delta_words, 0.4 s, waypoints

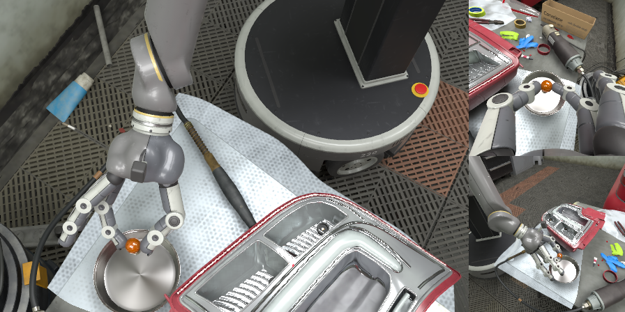R -163 750 183, -20 59 -78, -98 -12 16, 19, tips 0 -23 175, 30 95 176, 0 19 177, -30 95 176. Camera 893, -1 92 39, 100 1 0

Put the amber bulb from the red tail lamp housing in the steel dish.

R left 17 down 51 near 13 cw 7 tipleft 1 close 14t500510497i500501500m500483493r500500500
